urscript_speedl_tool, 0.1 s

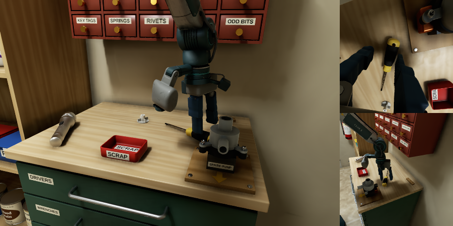R 88 239 544, 10 100 2, -71 8 -69, 54. Camera 284, 1 34 94, 100 -3 0

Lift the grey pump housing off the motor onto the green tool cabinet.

speedl(in_tool([0.088, 0.042, -0.127, -0.08, -0.05, 0.87]), a=5)
rq_move(91)
